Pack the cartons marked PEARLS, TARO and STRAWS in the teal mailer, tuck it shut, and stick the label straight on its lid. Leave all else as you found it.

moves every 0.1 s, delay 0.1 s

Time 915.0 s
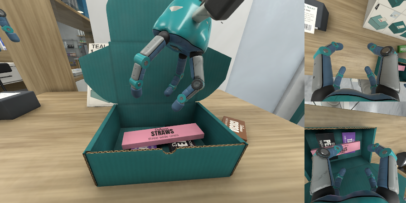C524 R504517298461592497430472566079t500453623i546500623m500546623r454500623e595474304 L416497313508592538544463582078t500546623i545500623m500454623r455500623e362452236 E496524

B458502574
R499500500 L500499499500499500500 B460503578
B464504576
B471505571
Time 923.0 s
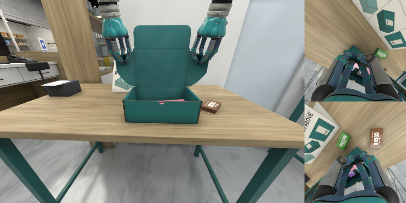C523 R549506360494596527495527404002t500492624i514500626m500507624r484500625e607459298 L472506362508596527502473596003t500510623i512500627m500493624r486500627e419461296 E496524

R495501493497516508500r511500498 L504502492496483492500t500485492i473500482m500519486r528500481
R494502492496516509500r512500497 L505502492496483491500
R491503491495515510500t500502499i488500494m500496498r510500495 L508503491495484490500i475500484r526500483
R488504491495515510500t500507496i480500489m500489494r517500490 L511503490494485490500m500518488
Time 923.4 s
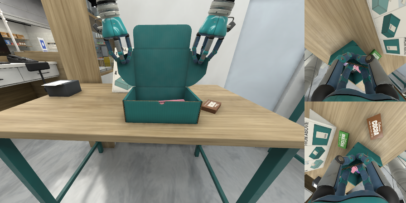C523 R546507356487596525465519408004t500491623i512500627m500508624r487500627e609461297 L474507358514596524471481594000t500506622i510500625m500494623r489500625e415463295 E496524

R487503493495515510500t500512493i474500483m500482488r523500485 L513503492494485491500r524500485
R488502496496516508500t500512493i473500483m500480487r523500486 L512503494495484492500
R489501497496517506500r521500487 L511503496495483493500i477499486r522499487
R490501499496517505500r520500488 L510502497496484495500
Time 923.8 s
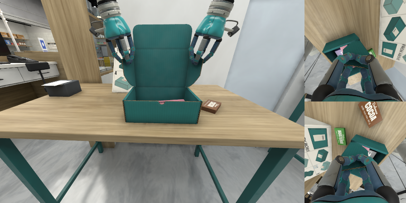C523 R542508353481596522443507418000t500493622i509500625m500507623r491500624e609462298 L479507355521596521448493585000t500506622i509500624m500493623r491500624e415464295 E496524

R492500500497515505500 L510502498496485496500i477499486r521499487
R494500500498512504500r519500488 L508502499497488497500i477499485r521499486
R496500500499507502500 L505502499498493498500i478498485m500520487r521498487
Li478498485r521498487
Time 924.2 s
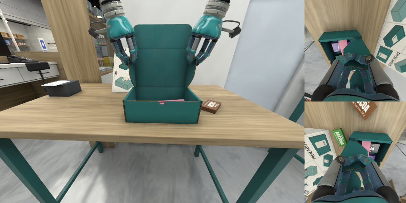C523 R539508353480595522428501431001t500494622i509500626m500508623r491500624e608462299 L481507355521595521432499573000t500506622i508500625m500492623r491500625e417464296 E496524

Li478498485r521498487
Li478498485r521498487
R499501500 L502503499500501500500i478497485r520497487
R499503496504499500500i475501483m501479486r519501488 L502505495504501500500i478497485r520497487
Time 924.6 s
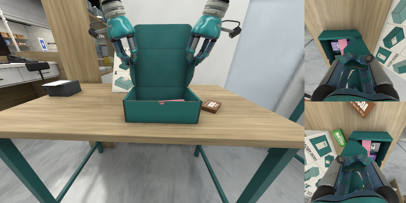C523 R539508353480596522426500433001t500494622i509500626m500508623r491500624e608462299 L482507355521595521430500572000t500506622i508500625m500492623r491500625e417464296 E496524

R499506491508499500500e510498494 L501508490507501500500i478497485r520497487
R499509487511500500500 L501511486510501499500i478497486m500521486r520496487
R499511486513500500500i475501484m501479486r518501489 L501513484513501499500i478496486r520496487
R500513486514499499500 L501515484514501499500i478496486r520496488
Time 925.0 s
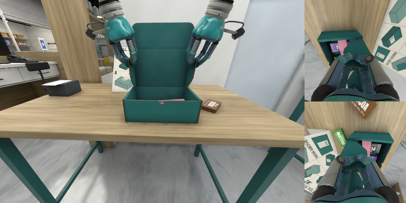C523 R538509349481593532426507433001t500494622i509500625m500508623r491500624e612461296 L482508351521593531430492571000t500505622i508500624m500492623r491500624e411464294 E496524

R500515486515499499500i475501484r518501489 L501517484514501499500i478496486r520496488
R499517487515500500500i475501484m501478485r518501489 L500518486513501500500i478496486r520496488
R499518488514500500500i475502484m501478485r518502489 L501519487513501500500i478496486r520496488
R500517490513499499500i476502484m501478485r518502489 L501518489513501499500i478496486r520495488
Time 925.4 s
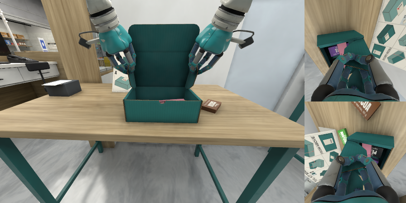C523 R538515342481582554426524437001t500494622i509500625m500508623r491500624e617464293 L481515344521582552430476567000t500505622i508500624m500492623r491500625e402468291 E496524

R500516491513499499500i476502484m501478485r518502489 L501517490512501499500i478495485m501522485r520495487e494512498
R500515492512499500500i476502484m501478485r518502490 L500516491511501500500i478495486m501522485r520495488
R499514494510499500500i476502484m501478484r518502489 L500515493510501500500i478495486m501522485r519495488
R499509497506500500500i476502484m501477484r518502490 L501510496506501500500i478495486m501522485r519495488
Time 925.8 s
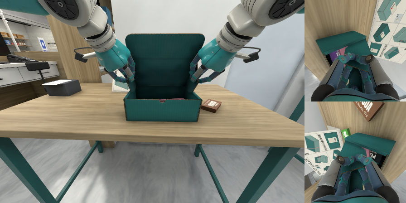C523 R538521338481571568426536443001t500494621i508500625m500508623r491500624e619471293 L481521341522571567430464562000t500505622i508500624m500492624r491500625e399473290 E496524

Ri476502484m501477484r517502490 Li478495486r519495488
Ri476502484m501477484r517502490 Lt500489494i479495486r519494488
Ri476502484m501477484r517503490 L501501500499501500500i479494486m501523484r519494488
Ri476503485m501477484r517503490 Lt500492496i483498490m501518489r515497492
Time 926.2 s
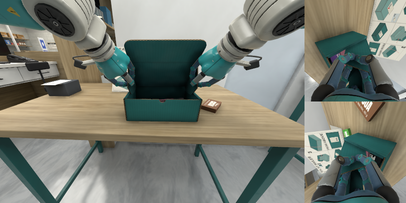C523 R538522338482568571426538444001t500494621i508500625m500508623r491500624e619472293 L482522340522568570430461560000t500505622i508500624m500492624r491500624e399474290 E496524

Ri476503484m501477483r517503490 L501500499t500497499i494498497m500506497r505498498
Ri476503484m501477483r517503490 Lt500501500i501500500m500499500r499500500
Ri476503484m501477483r517503490 L500500499499502499500t500502500i502500500m500498500r498500500
Ri476503484m501477483r517503490 Lt500503499i503500499m500497499r497500499
